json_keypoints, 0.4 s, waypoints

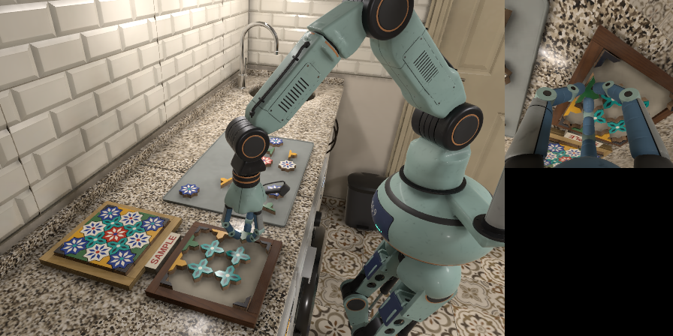R 489 177 47, 0 -1 -100, 30 96 -1, 16, tips 0 -15 145, 14 8 146, -15 8 146. Base. Camera 485 795 596, -1 -86 -51, -100 0 3
{"arm": {"points": [489.0, 177.6, 167.4, 483.6, 159.7, 47.5, 494.3, 194.2, 47.3], "thumb": [0.0, -15.3, 145.4], "index": [13.5, 8.1, 146.0], "middle": [-15.0, 8.1, 146.0]}, "base": [0.0, 0.0, 0.000]}

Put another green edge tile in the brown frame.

{"arm": {"points": [489.1, 178.2, 158.3, 485.9, 167.3, 38.3, 492.1, 187.8, 38.2], "thumb": [0.0, -8.7, 142.8], "index": [2.9, 3.6, 140.9], "middle": [-5.7, 3.1, 140.8]}, "base": [0.2, -0.4, 0.000]}
